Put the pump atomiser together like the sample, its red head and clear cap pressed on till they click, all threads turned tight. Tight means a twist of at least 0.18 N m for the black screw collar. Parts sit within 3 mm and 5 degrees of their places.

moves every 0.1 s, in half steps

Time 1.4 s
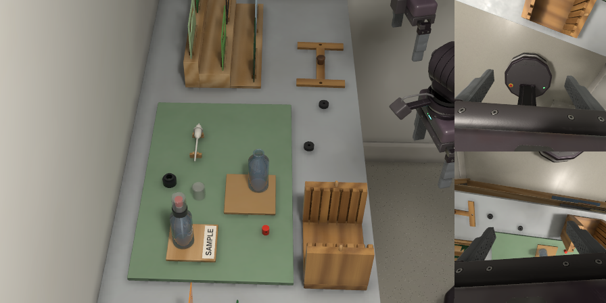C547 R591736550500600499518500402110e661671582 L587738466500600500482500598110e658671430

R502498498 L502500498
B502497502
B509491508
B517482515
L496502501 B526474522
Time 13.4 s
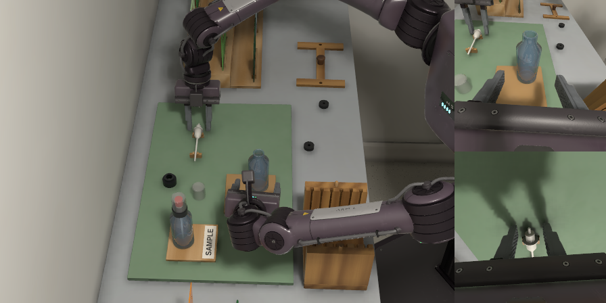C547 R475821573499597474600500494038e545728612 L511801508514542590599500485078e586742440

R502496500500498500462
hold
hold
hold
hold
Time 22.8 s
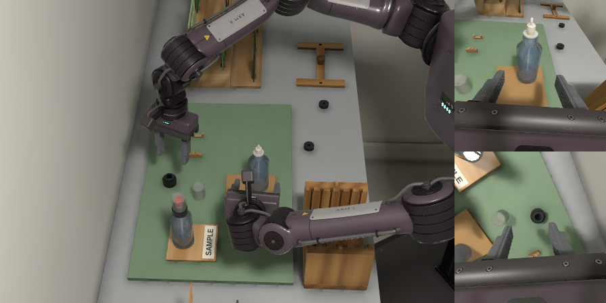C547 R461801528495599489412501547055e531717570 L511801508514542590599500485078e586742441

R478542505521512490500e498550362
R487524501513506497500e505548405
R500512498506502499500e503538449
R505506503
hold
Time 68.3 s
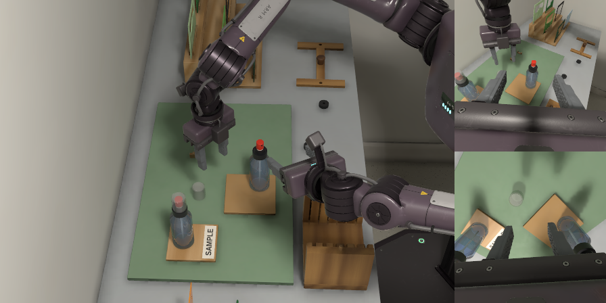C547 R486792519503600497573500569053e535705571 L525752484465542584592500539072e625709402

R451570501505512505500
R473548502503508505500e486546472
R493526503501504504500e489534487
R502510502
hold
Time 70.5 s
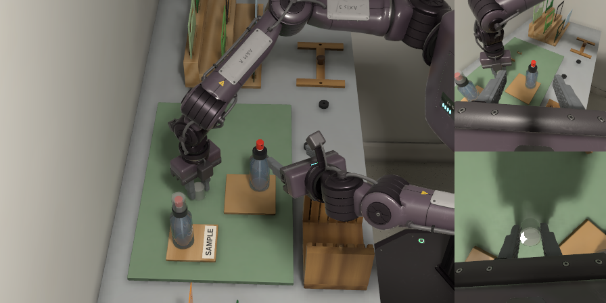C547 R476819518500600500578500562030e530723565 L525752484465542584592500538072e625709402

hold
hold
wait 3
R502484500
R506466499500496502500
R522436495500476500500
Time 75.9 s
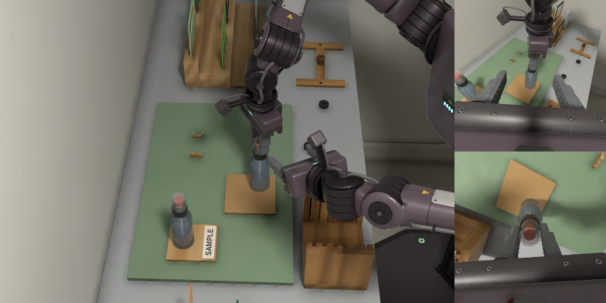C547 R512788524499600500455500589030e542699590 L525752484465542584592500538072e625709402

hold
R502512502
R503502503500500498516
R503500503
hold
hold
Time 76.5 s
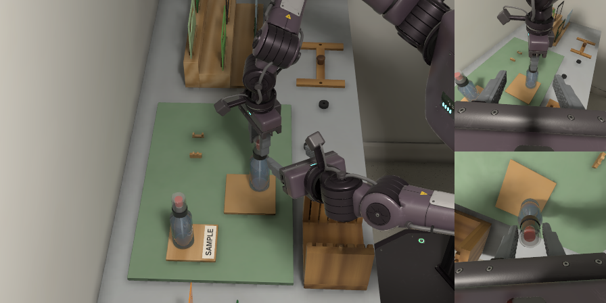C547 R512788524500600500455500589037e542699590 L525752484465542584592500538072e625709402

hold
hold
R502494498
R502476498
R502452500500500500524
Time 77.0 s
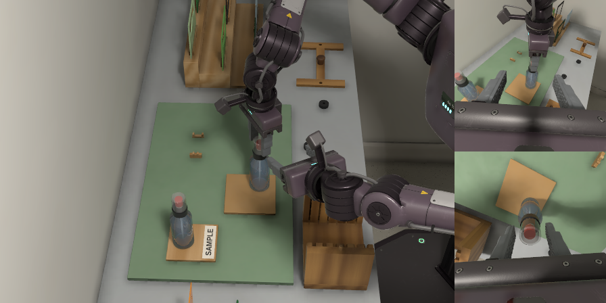C547 R512786524500600500455500589046e542698590 L525752484465542584592500538072e625709402

R502422500e522460493
R502402498500500502500e536442487
R504422499e527456488
R504458499
R500484500
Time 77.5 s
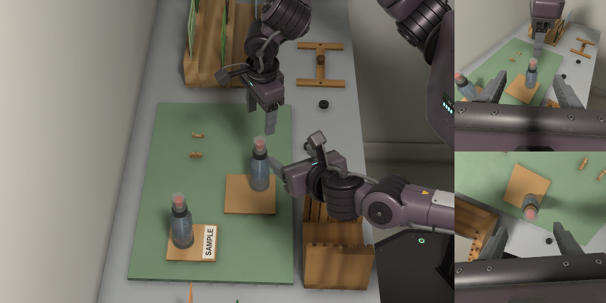C547 R513767524499600500455500589070e549688590 L525752484465542584592500538072e625709402

hold
hold
hold
hold
hold
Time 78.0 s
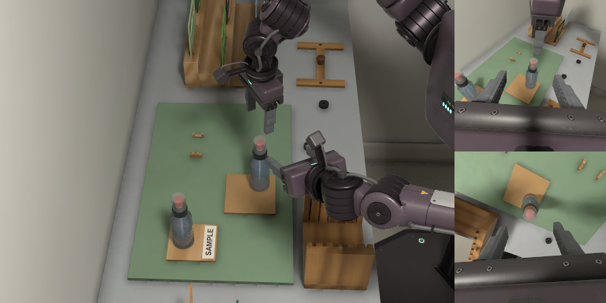C547 R512766524499600500455500589070e549688589 L525752484465542584592500538072e625709402

hold
hold
hold
hold
hold
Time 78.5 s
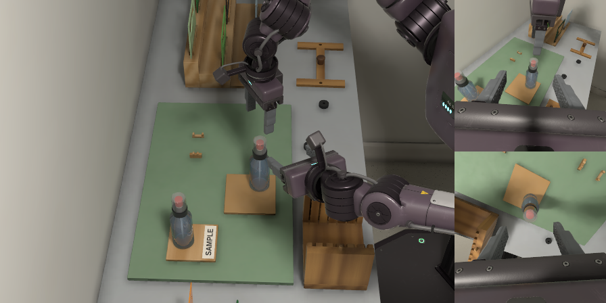C547 R512766524499600500455500589070e549688589 L525752484465542584592500538072e625709402

hold
hold
hold
hold
hold
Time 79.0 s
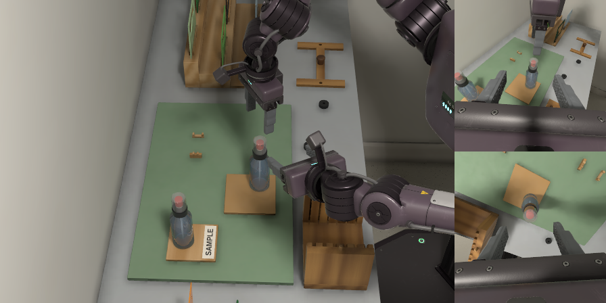C547 R512766524499600500455500589070e549688589 L525752484465542584592500538072e625709402

done
